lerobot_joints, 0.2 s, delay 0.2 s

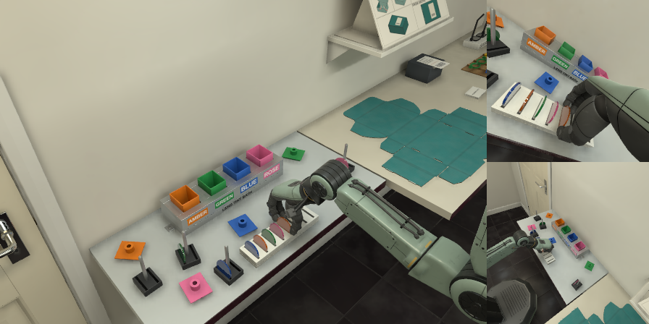R joints 3 -12 115 -7 -67 12, 498 -24 43, 0 0 -100, 97 -24 0, 41, tips 19 26 148, 31 90 150, 8 82 149, -13 49 70. Torso joints 775. Base. Camera 34 570 843, 57 -54 -62, -71 -70 -4
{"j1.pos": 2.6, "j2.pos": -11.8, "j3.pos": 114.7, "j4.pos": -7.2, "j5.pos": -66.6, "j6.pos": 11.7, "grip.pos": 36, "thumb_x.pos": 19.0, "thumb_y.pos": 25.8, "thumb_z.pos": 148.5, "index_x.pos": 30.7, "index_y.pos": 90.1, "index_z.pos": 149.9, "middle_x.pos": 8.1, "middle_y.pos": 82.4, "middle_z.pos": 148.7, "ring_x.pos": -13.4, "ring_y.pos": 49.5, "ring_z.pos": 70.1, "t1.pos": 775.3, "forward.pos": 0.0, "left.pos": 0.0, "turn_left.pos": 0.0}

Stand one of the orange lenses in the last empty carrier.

{"j1.pos": 1.6, "j2.pos": -9.4, "j3.pos": 124.2, "j4.pos": -7.3, "j5.pos": -78.7, "j6.pos": 11.1, "grip.pos": 23, "thumb_x.pos": 20.2, "thumb_y.pos": 34.8, "thumb_z.pos": 147.4, "index_x.pos": 29.8, "index_y.pos": 81.7, "index_z.pos": 148.8, "middle_x.pos": 8.1, "middle_y.pos": 82.1, "middle_z.pos": 148.7, "ring_x.pos": -13.4, "ring_y.pos": 50.5, "ring_z.pos": 68.1, "t1.pos": 775.3, "forward.pos": 0.0, "left.pos": 0.0, "turn_left.pos": 0.0}
